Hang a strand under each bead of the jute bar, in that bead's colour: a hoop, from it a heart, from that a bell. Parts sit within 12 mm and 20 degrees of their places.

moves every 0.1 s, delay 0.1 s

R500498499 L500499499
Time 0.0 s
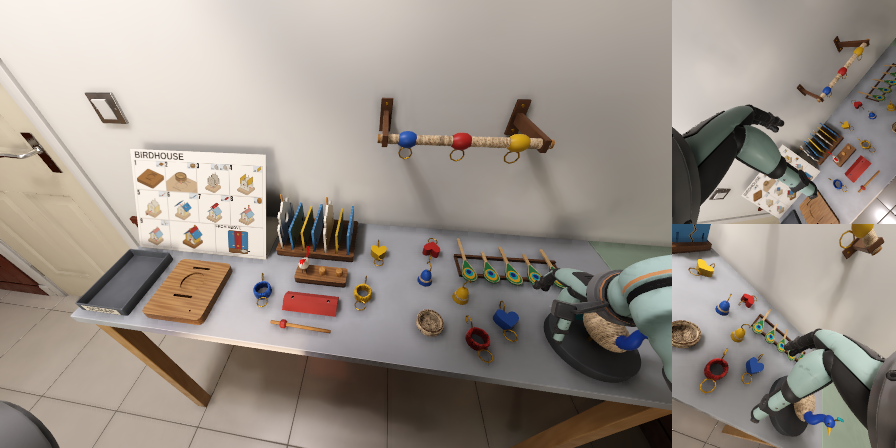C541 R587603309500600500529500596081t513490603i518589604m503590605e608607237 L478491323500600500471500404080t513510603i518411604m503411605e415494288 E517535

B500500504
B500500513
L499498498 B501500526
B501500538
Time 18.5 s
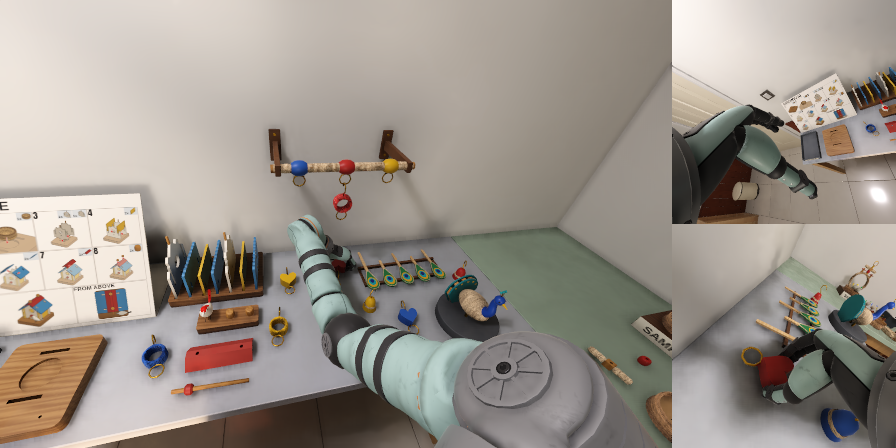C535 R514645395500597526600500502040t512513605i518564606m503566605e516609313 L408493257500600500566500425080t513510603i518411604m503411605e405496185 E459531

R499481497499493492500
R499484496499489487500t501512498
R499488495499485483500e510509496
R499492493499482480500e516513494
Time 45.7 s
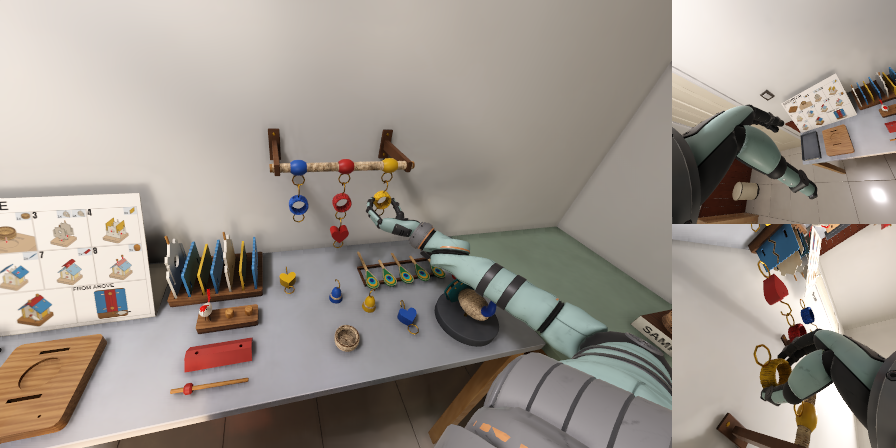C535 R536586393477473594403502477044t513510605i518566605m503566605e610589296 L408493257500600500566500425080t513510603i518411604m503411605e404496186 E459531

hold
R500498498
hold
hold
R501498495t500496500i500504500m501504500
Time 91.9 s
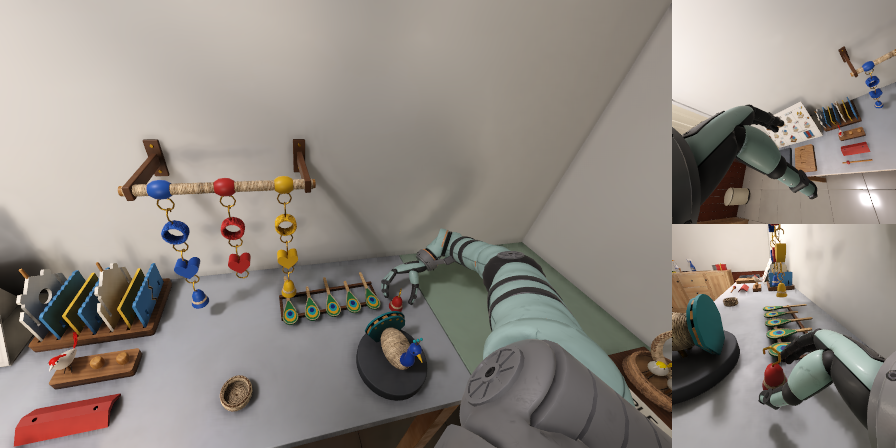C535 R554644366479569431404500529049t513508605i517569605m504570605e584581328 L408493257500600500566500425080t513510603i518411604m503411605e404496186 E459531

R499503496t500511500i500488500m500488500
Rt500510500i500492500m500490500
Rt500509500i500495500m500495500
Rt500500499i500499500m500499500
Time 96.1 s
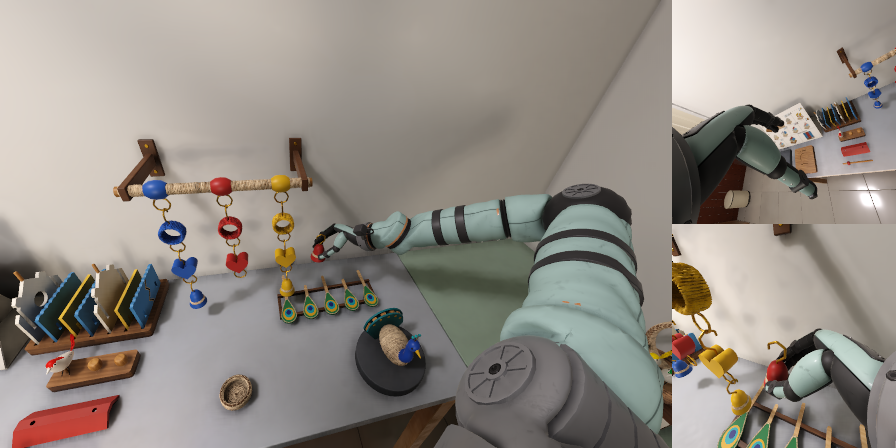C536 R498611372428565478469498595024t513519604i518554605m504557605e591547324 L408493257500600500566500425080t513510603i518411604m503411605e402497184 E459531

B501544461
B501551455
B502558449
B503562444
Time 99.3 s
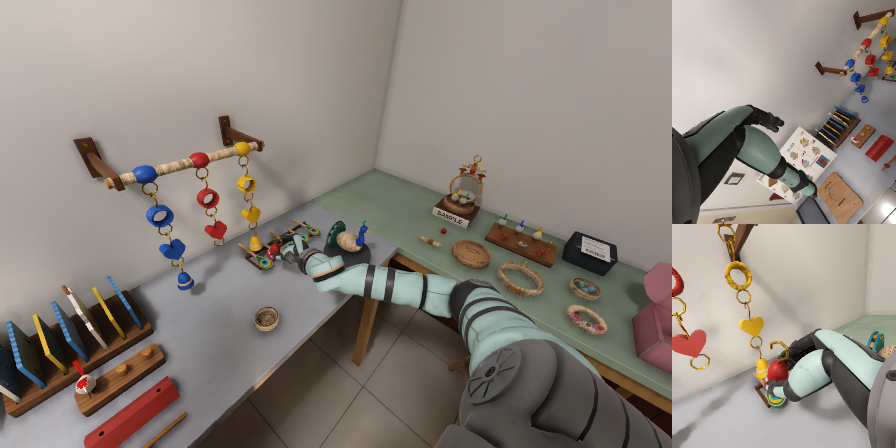C535 R467621382417549525518480596023t513520604i517554605m504557605e569601324 L408493257500600500566500425080t513510603i518411604m503411605e404496186 E459531

R454510488488524498500e416535473
R456508486487521497500e419518475
R461504489490516497500e432501483
R469502494494511497500e449492490
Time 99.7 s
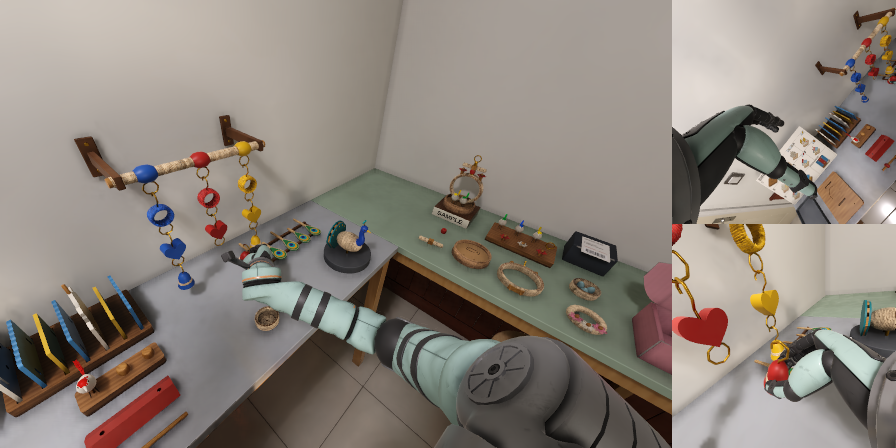C535 R448627380430557543550497586023t513520604i517554605m504557605e535615315 L408493257500600500566500425080t513510603i518411604m503411605e405496186 E459531

R480500498497506498500e468491496
R491499501
R497498502t500509498i500495499
Rt500507499i500496499m500496499
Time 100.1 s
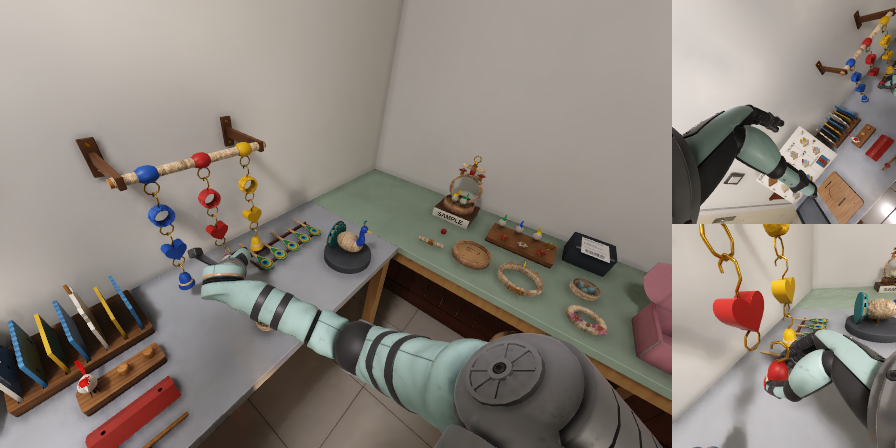C535 R438629379437562546559500581023t513520604i517554605m504557605e521613312 L408493257500600500566500425080t513510603i518411604m503411605e405496186 E459531

hold
hold
hold
hold
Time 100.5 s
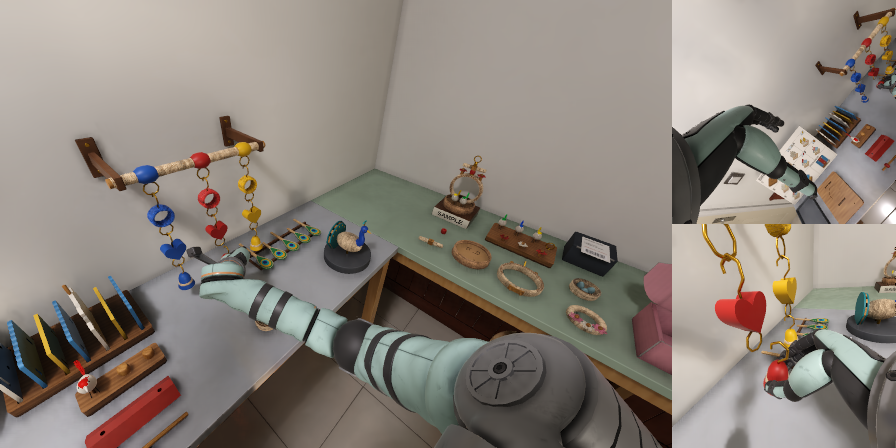C535 R438629379437562546559500581024t513519604i517554605m504556605e520613312 L408493257500600500566500425080t513510603i518411604m503411605e404496186 E459531

hold
R502498500
hold
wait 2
R499498502
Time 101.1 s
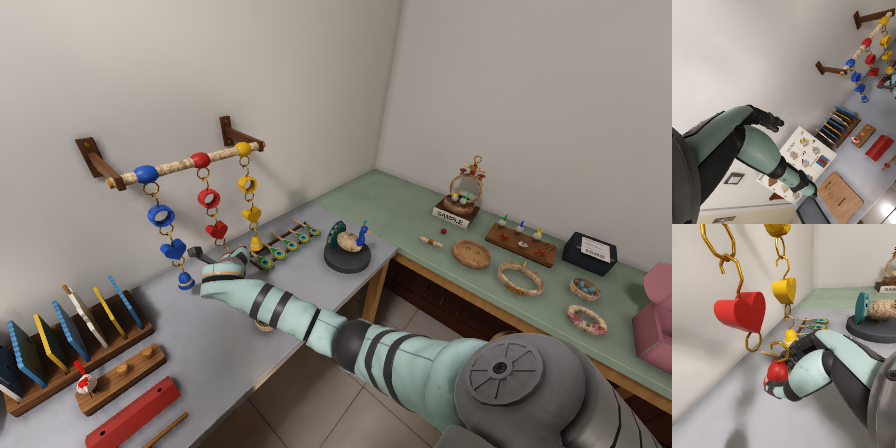C535 R438629379437562546559500581024t513519605i517554605m504556605e520613312 L408493257500600500566500425080t513510603i518411604m503411605e404496186 E459531

R496498505500501498500
R493499509501501497500
R491498511501500497500
R492500509499500497500
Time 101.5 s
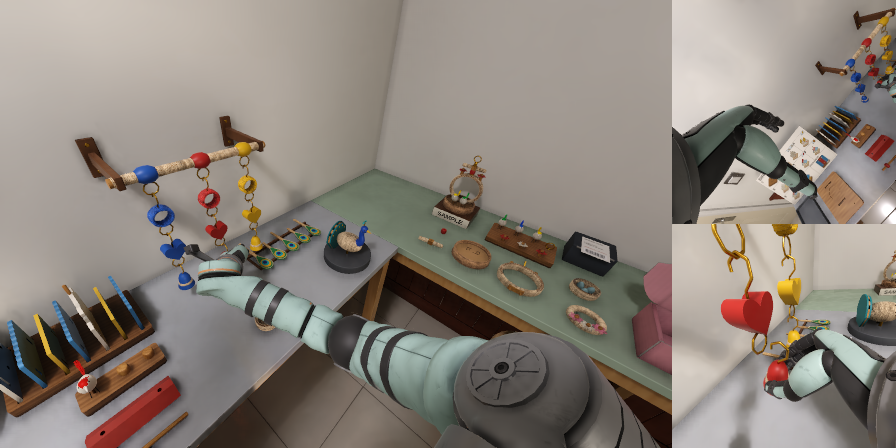C535 R436629382438563547560498580024t513519605i517554605m504556605e517610313 L408493257500600500566500425080t513510603i518411604m503411605e404496186 E459531

R493501506497500496500
R497503503494500493500
R500505500493500492500
R502504498494500493500
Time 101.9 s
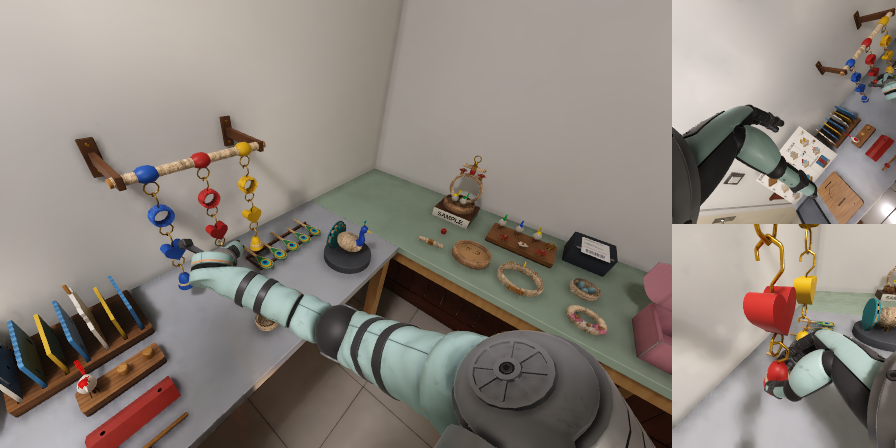C535 R433630385443570544559497580024t513519605i517554605m504556605e511605315 L408493257500600500566500425080t513510603i518411604m503411605e405496186 E459531

R502501498496500496500
R502500499498500498500
hold
hold
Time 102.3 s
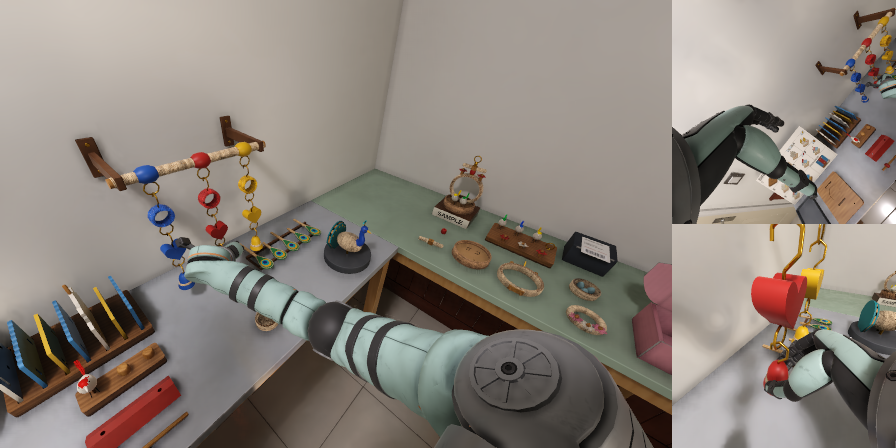C535 R433632384448576539559498581024t513519605i517554605m504556605e509604315 L408493257500600500566500425080t513510603i518411604m503411605e405496186 E459531

hold
Rt500504499i500498499m500498499
R501500499t499500500i500499500m500499500
Rt500499500i500501500m500501500
Rt500499500i500502500m500502500
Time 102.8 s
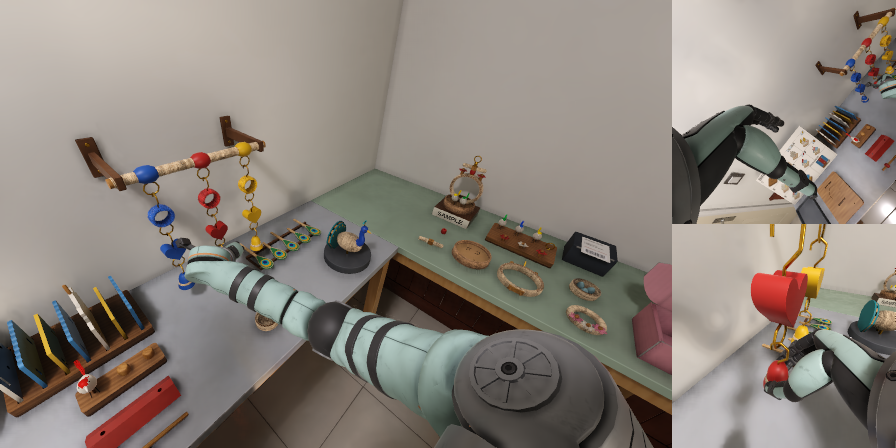C535 R434633384449576539559498581025t513518605i517554605m504557605e509604315 L408493257500600500566500425080t513510603i518411604m503411605e405496186 E459531

Rt500498500i500503500m500503500
Rt500497500i500503500m500503500
R501498500t500492500i500510500m500509500
Rt500492500i500512500m500510500
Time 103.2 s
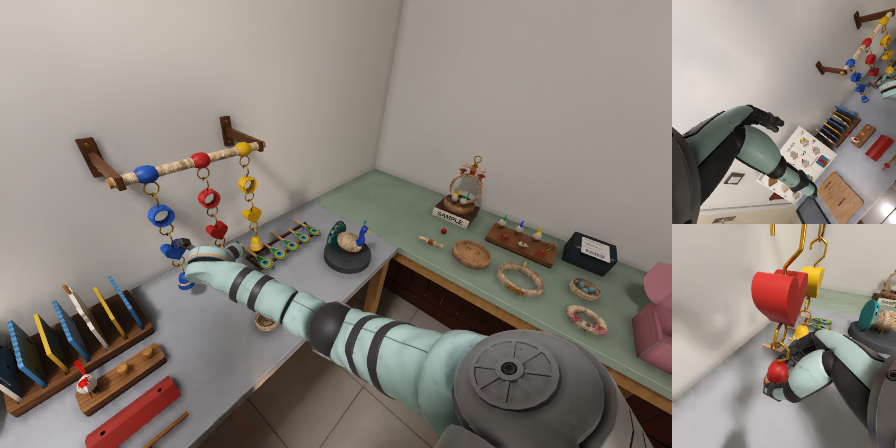C535 R433633384449576539559498581031t513516605i518558605m504560605e509604314 L408493257500600500566500425080t513510603i518411604m503411605e405496186 E459531

R502498499t500500499i500504500m500503500
R504498497t500498500i500505500m500504500
R508498494t500493500i500509500m500508500
R516497488t500486500i500515500m500514500e517514498
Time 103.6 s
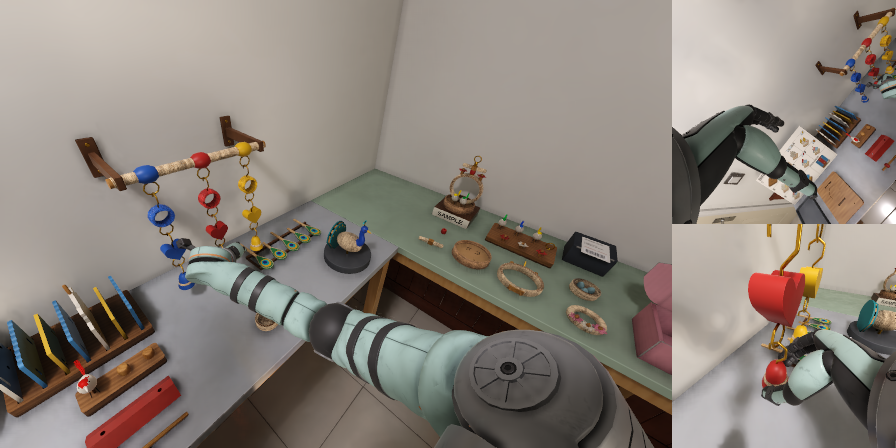C535 R434633384449576539559498581043t513511604i518567605m504567605e509604314 L408493257500600500566500425080t513510603i518411604m503411605e405496186 E459531

R524495482t500483500i500518500m500517500
R531492476t500484499i500515499m500516500
R534488472
R532486473e525520485
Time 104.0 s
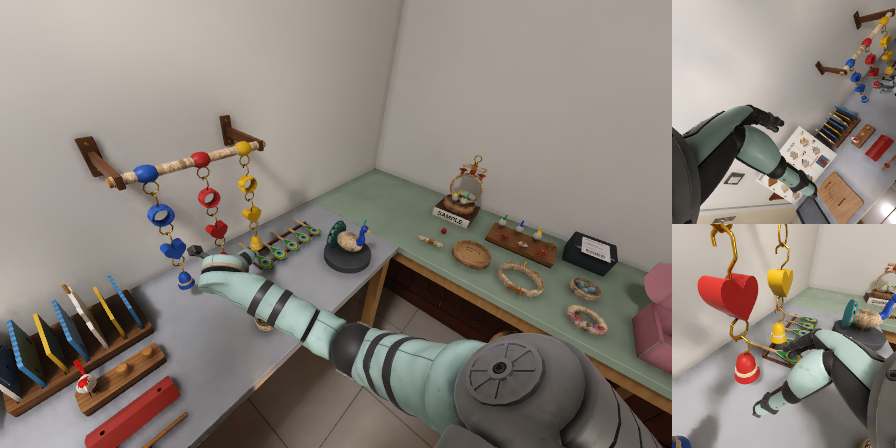C535 R446630375449576539559498581081t513493604i518587605m503587606e519613311 L408493257500600500566500425080t513510603i518411604m503411605e405496186 E459531

R527486478
R519489485
R511494491
R504497496
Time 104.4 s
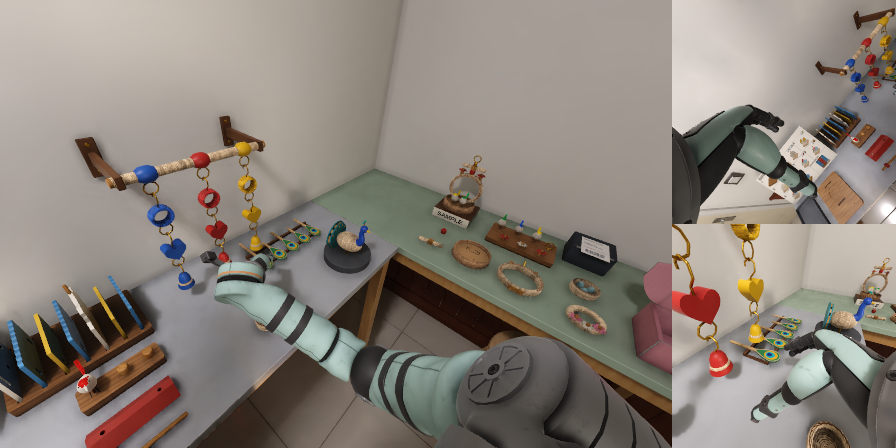C535 R455625367449576539559498581081t513490603i518589604m503590606e528621305 L408493257500600500566500425080t513510603i518411604m503411605e404496186 E459531

hold
hold
hold
hold
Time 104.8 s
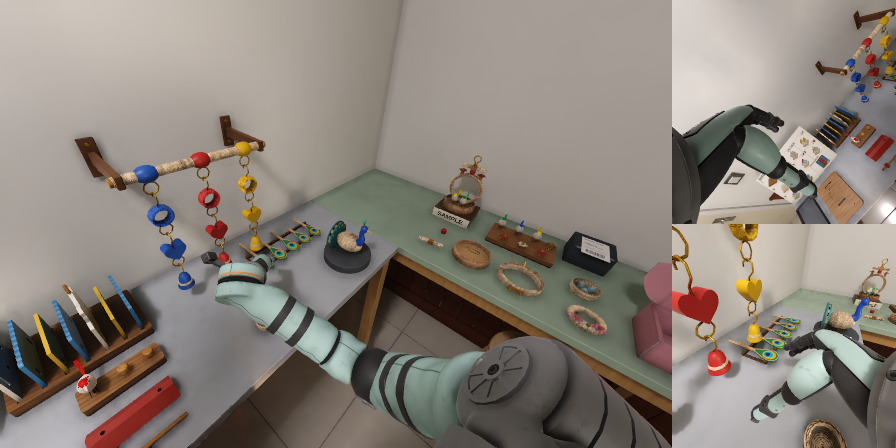C535 R456625366449576539559498581081t513490603i518589604m503590606e529621304 L408493257500600500566500425080t513510603i518411604m503411605e404496186 E459531

hold
hold
hold
hold
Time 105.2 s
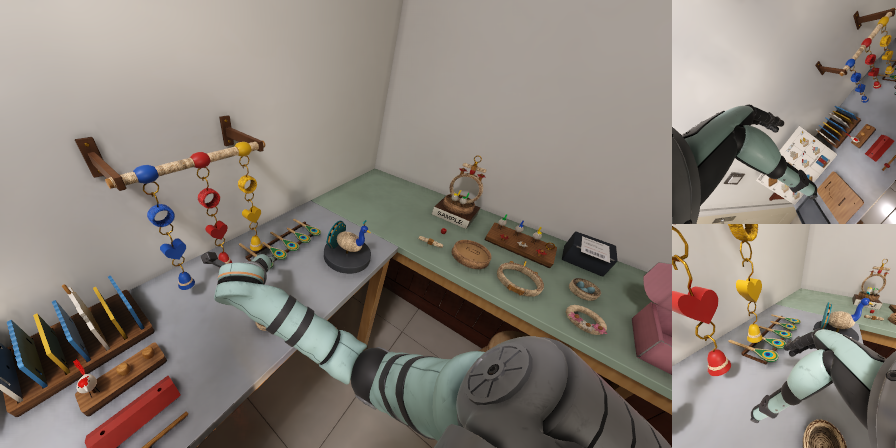C535 R456625366449576539559498581081t513490603i518589604m503590606e528621304 L408493257500600500566500425080t513510603i518411604m503411605e404496186 E459531

done
